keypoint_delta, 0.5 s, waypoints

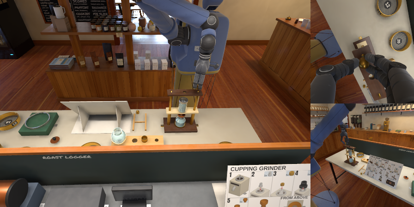R 275 595 870, 0 100 0, -40 0 -92, 13, tips 0 -18 176, 15 15 177, -15 19 178. Base. Camera 1763, 1 65 76, 100 -1 0

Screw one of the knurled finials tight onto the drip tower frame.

R506510499495499487506499511t500519492i500488495m500485494 B500500500
